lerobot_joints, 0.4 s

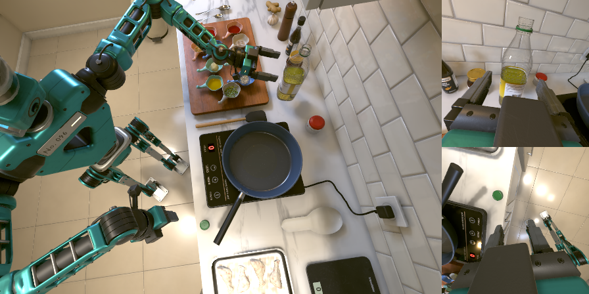R joints 107 20 -97 92 -81 83 -87, 477 -28 167, 15 7 -99, -37 -92 -12, 52. L joints 77 106 -96 107 -15 -29 110, 446 633 170, 87 46 -17, 46 -89 0, 94. Torso joints 229. Camera 615 127 812, -22 20 -96, 80 60 -6
{"right_j1.pos": 107.2, "right_j2.pos": 20.4, "right_j3.pos": -96.5, "right_j4.pos": 91.8, "right_j5.pos": -80.6, "right_j6.pos": 82.7, "right_j7.pos": -87.0, "right_grip.pos": 55, "left_j1.pos": 77.1, "left_j2.pos": 106.3, "left_j3.pos": -95.7, "left_j4.pos": 107.1, "left_j5.pos": -15.0, "left_j6.pos": -28.9, "left_j7.pos": 110.1, "left_grip.pos": 100, "t1.pos": 229.0}

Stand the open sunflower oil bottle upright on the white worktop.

{"right_j1.pos": 107.2, "right_j2.pos": 20.3, "right_j3.pos": -96.5, "right_j4.pos": 91.8, "right_j5.pos": -80.6, "right_j6.pos": 82.7, "right_j7.pos": -87.0, "right_grip.pos": 55, "left_j1.pos": 74.6, "left_j2.pos": 117.5, "left_j3.pos": -91.0, "left_j4.pos": 119.7, "left_j5.pos": -9.9, "left_j6.pos": -29.6, "left_j7.pos": 105.5, "left_grip.pos": 100, "t1.pos": 229.0}
